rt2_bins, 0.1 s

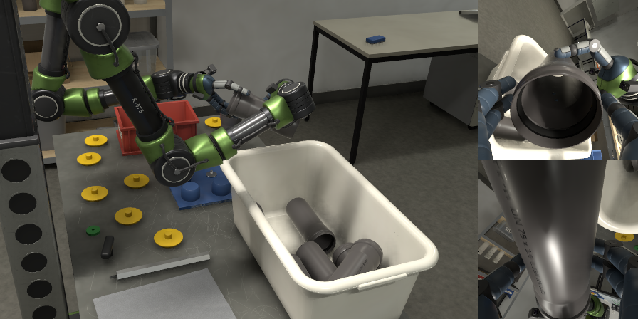R 550 -7 377, -19 70 -69, -58 -65 -50, 67, tips 0 -42 145, 12 42 147, -12 43 147. L 495 28 397, 82 -47 -34, -1 -60 80, 100, tips 0 59 146, 12 -58 147, -12 -58 147. Base. Camera -37 -1298 1038, 32 80 -50, 93 -35 4

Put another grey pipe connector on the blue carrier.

0 128 128 128 128 128 128 149 128 128 128 128 128 128 128 128 128 128 128 128 128 128 128 58 128 125 128 128 131 128 128 131 128 128 128 128
